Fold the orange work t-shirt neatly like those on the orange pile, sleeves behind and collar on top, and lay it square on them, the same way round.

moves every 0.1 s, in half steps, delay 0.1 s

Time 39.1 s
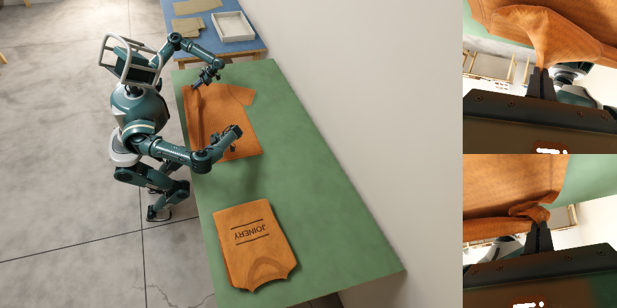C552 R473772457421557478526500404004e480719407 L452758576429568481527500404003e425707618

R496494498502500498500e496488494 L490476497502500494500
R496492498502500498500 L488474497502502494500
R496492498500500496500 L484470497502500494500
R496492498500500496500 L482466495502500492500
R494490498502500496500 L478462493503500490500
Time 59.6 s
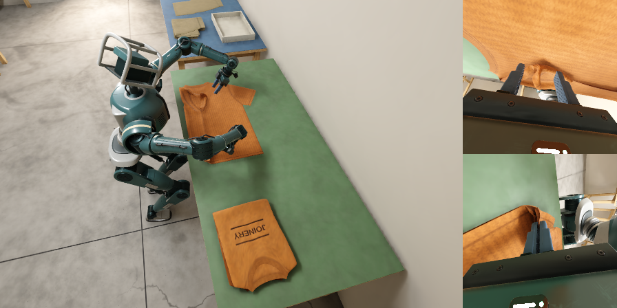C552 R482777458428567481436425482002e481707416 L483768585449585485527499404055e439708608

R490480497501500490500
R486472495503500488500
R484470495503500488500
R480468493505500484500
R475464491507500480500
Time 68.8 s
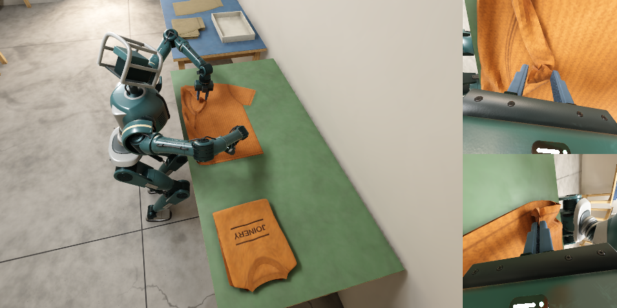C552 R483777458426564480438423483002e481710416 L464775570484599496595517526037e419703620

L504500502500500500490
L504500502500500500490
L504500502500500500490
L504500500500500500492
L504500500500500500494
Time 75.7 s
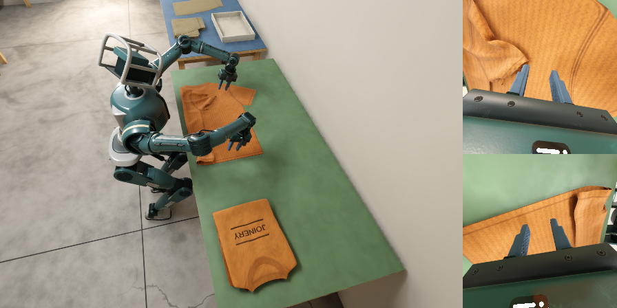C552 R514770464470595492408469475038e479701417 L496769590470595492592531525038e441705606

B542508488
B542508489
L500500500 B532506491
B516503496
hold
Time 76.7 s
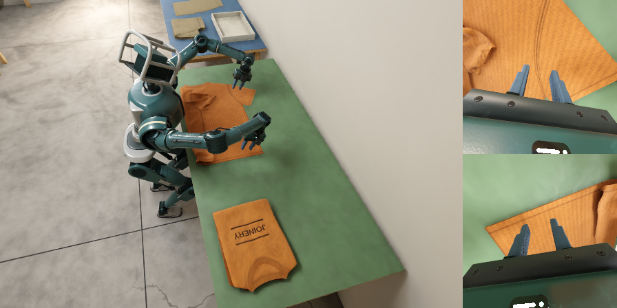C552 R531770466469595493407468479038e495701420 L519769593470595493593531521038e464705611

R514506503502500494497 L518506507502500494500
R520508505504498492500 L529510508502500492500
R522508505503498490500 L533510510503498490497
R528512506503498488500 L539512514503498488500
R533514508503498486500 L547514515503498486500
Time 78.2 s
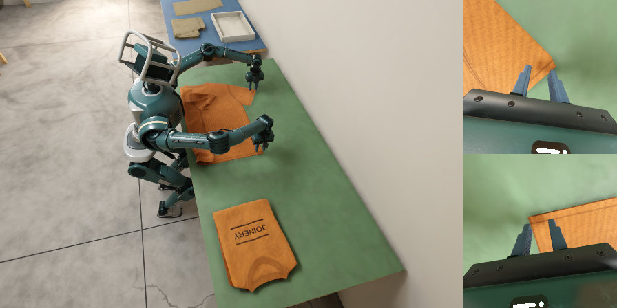C552 R552779471499600500403499474031e497706423 L547777603500600500596501526032e474713602

hold
R500498500
hold
hold
R500506500 L498506502
R498514498 L496512504
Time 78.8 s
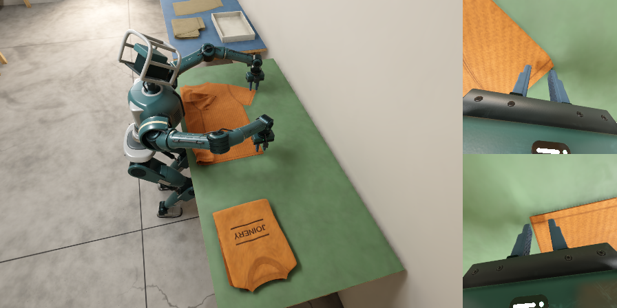C552 R552779471500600500404500474031e497705423 L548777603500600500596500526032e474713602

R498520498 L494518504
R498522498 L494522504
R498520498 L494522504
R498516498 L496516504
L498508502
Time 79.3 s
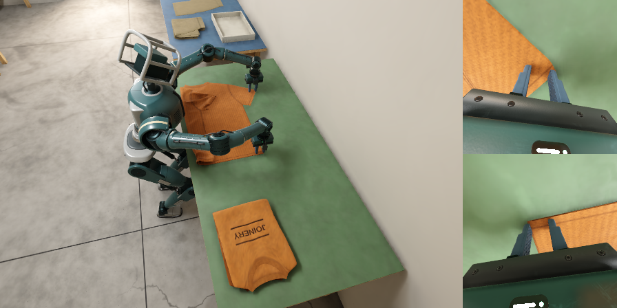C552 R552783470500600500404500474031e498708423 L547782604500600500597500526032e473715604

L498506502
hold
hold
R500504500
R500506500
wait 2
R498506498500500500495 L496506500500500502494
R498506498500500500490 L494506500500500502490
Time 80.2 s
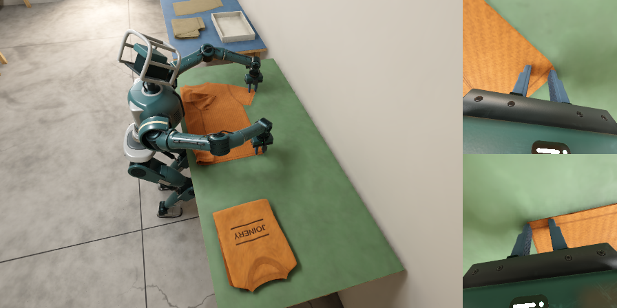C552 R551784470500600500403500474031e498708423 L547782604501600500597499526032e473715604

R496506498 L494506500
R496506498500500500495 L494506498500500500490
R496506498 L494506498
R496506498500500500495 L494506498500500502490
R494506498 L494506500
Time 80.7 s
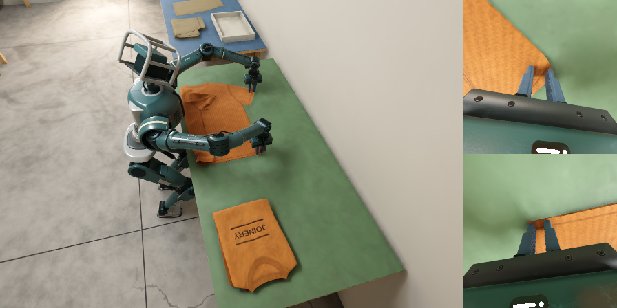C552 R550784470500600500403500474013e498708422 L545782604501600500596499526022e471715606

R494506498500500500495 L492506500500500502490
R494506496e498494498 L492506498500500502494
R494506496 L494506498
hold
hold
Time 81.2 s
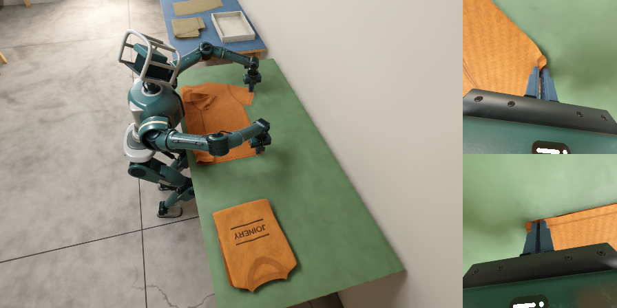C552 R549784469500600500403500474004e497706421 L544782604500600500596500526005e471714607

L498506500
R500506500500500502495
R498506500
R498506500500500500500 L498506500
hold
L498506500500500500500
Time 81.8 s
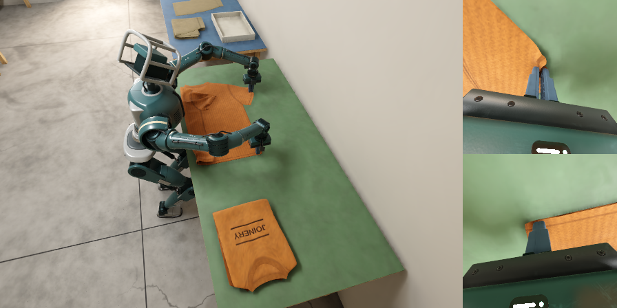C552 R549784469500600500403500474000e497706420 L544782604500600500596500526005e470714607

R500506500
hold
hold
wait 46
R502494500500500502500
R504484500498500504510
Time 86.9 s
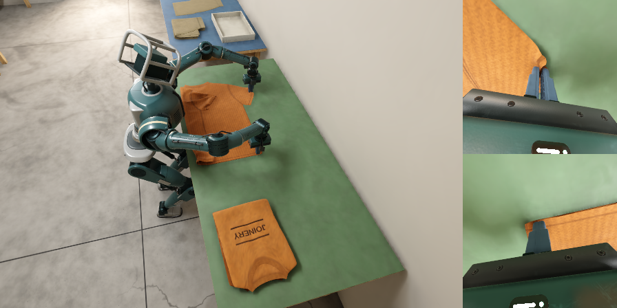C552 R549784469500600500403500474000e497706420 L544782604501600500596499526005e470714607

R506484502498500504509
R506488504500500504520
R510494503500500504500
R514498505498500504529
R514500505498500504500
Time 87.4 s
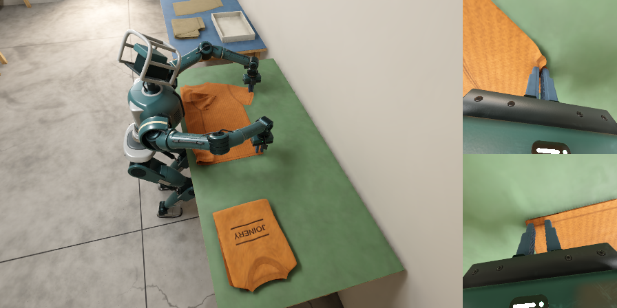C552 R551781470496600500404496474023e498706423 L544782604501600500596499526005e470714607

R512500503498500504518
R508500504
R504504502498500502500
R502510500
R502512500
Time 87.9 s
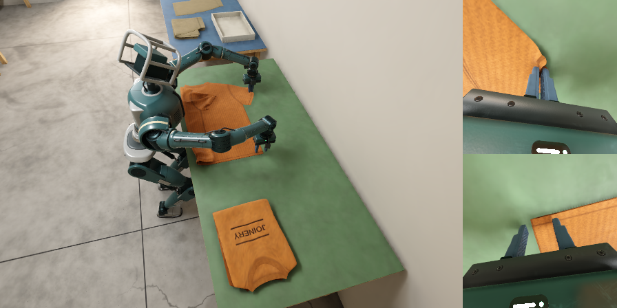C552 R553781470493600498404493474046e499708427 L544782604501600500596499526005e470714607

R500508500
R500504500
hold
hold
R500504500
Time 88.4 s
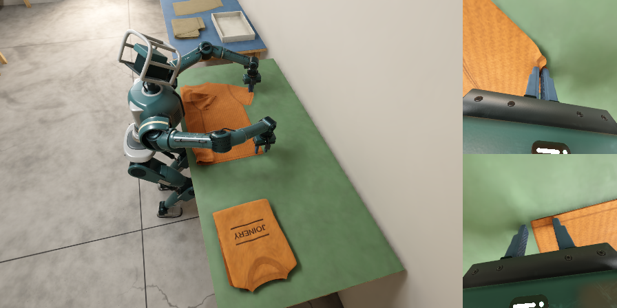C552 R553783470493600498404493474046e500709427 L544782604501600500596499526005e470714607

R500510500
R500512500
R500512500
hold
hold
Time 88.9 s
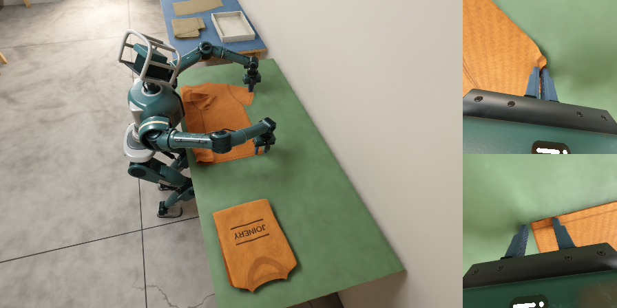C552 R553784470494600498404493474046e500710427 L543782604501600500596499526005e470714607

R498508500500500502495
R496508500500500502489
R492508498
R492508498500500502492
R492508498
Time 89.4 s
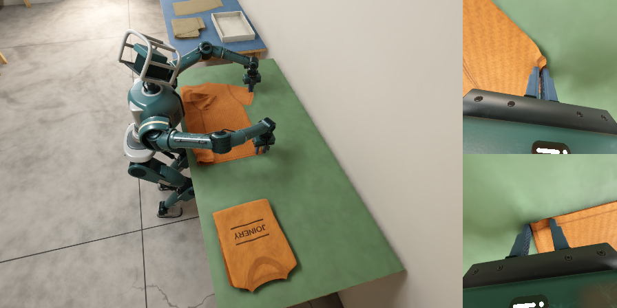C552 R552784470494600498404493474031e500709426 L543782604501600500596499526005e470714607

R494508498500498500494
R494508496
R496508498500500500494
R494508498
R494508498500500500492
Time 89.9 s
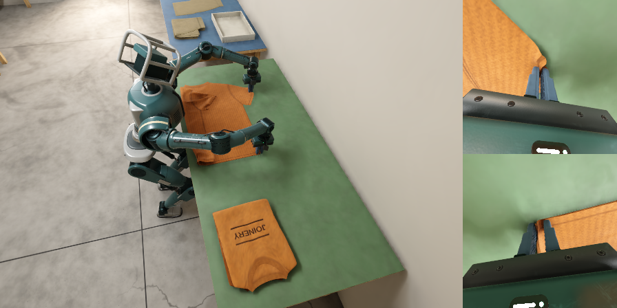C552 R551784470494600498404493474016e499709425 L543782604501600500596499526005e470714607

R492508496
R494508496
R494508496
R494508498
hold
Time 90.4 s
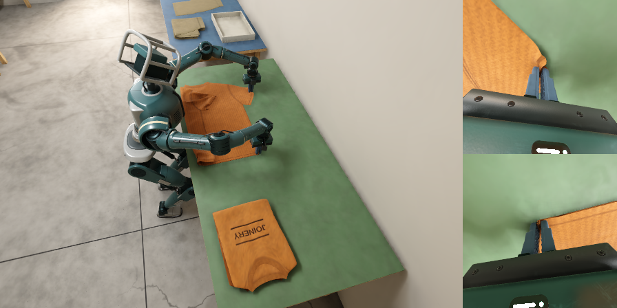C552 R549784470494600498404494474007e498708423 L543782604501600500596499526005e470714607

hold
hold
R498500498 L498490500
R496490498 L498472500
R496486498 L498460500e494476498
R498484498 L494458498e492470498
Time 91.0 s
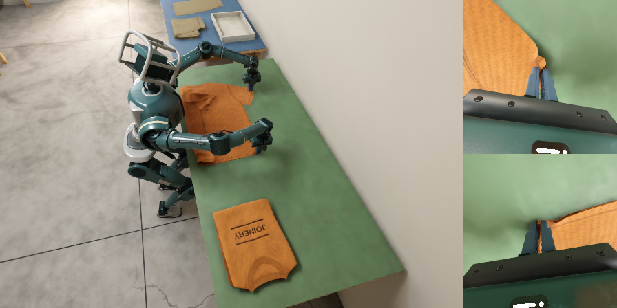C552 R549783469494600498404493474007e498708423 L543780604500600500596500526005e470713607

R498482500 L492454496e488472503
R496480500500500498500 L488448499502500500500
R492478498 L484440497502500498500
R492476496502500496500 L478436493
R488474497502500496500e487478485 L467432492500500496500
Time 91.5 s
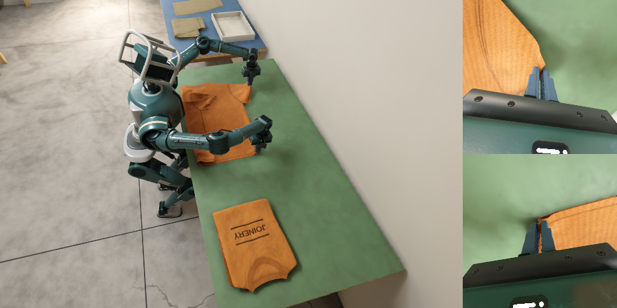C552 R547778469494600498404494474007e497705421 L540766603501600501597499526005e466705609

R486474495502500496500e485478483 L459430488502500496500
R482474495502500494500e481478477 L449430487502500496500
R480476493502500492500 L441434485502500494500
R476478493503500490500 L435440484502500492500e434470532
R474480493503500490500 L427446482502500492500e432474530
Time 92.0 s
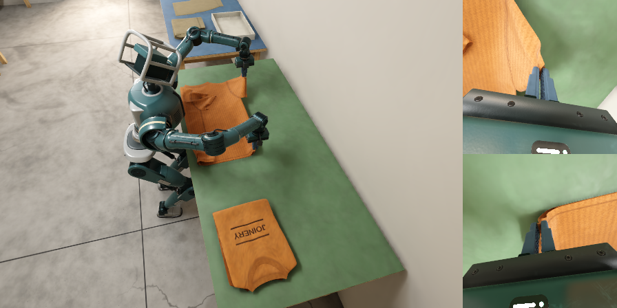C552 R543771468500600500404500474007e492699416 L528748599506600502596494526005e453695616

R473484491503500490500 L425456480502500492500
R473488491503500488500 L425466482504500492500
R475492491503500488500 L429476482504498492500
R475494491503500490500 L433484482502498492500
R478496493503500490500 L439490483502500494500
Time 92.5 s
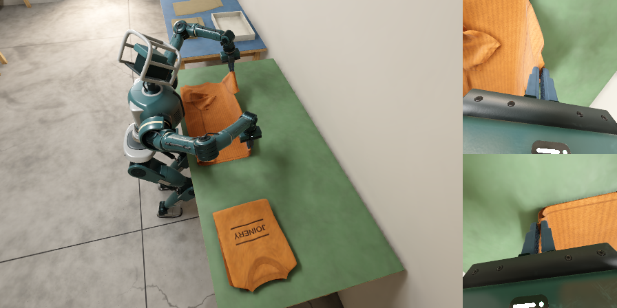C552 R536767466511599503404512474007e485696406 L508737594515599504595485526005e434693624

R480498495501500490500e485506475 L447496487502500494500
R484500497502500492500e489512477 L455500488502500494500
R486502497504500492500e489514477 L459502490502500494500e473524516
R488502497504500492500e489510481 L463502490502500496500e479524515
R490502497502500494500 L469504492502500496500
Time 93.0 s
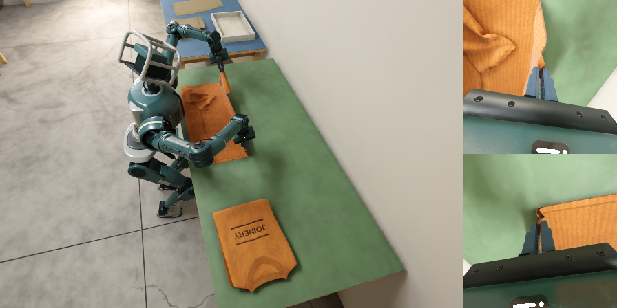C552 R531767465520598506406521474007e481697399 L494735590522597506594478526005e424698630

R494500498 L482502495
hold
hold
hold
hold
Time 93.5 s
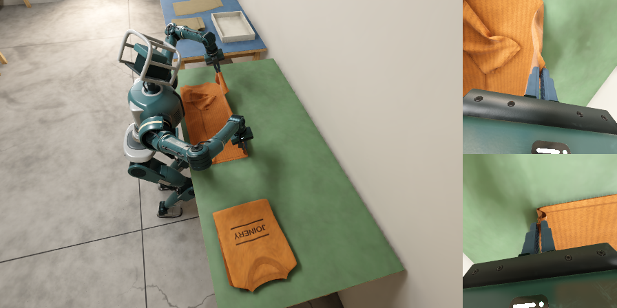C552 R529767464523597506406524474007e480698398 L490736589523597507594476526005e421700631

hold
hold
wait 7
R502500498 L502500500 B499500500
L506500500 B498500501
R504500496500502498500 L510500497 B497500502
